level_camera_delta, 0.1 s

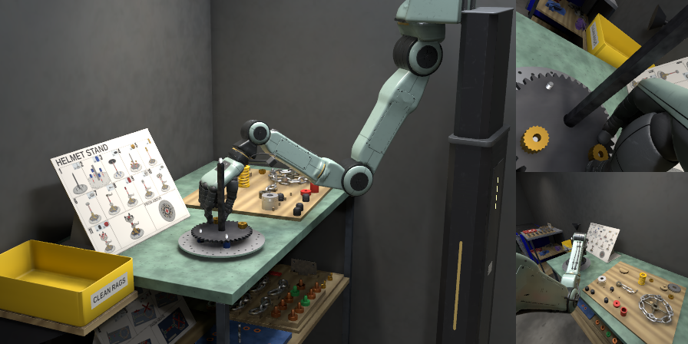R -114 697 2005, -10 99 4, -78 -5 -63, 11, tips 19 37 149, 20 82 150, 8 52 89, -13 48 80. Camera 763, 0 27 96, 100 0 0

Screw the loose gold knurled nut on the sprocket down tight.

R499502499500500500489t504532487i506467488m500500496r500500496
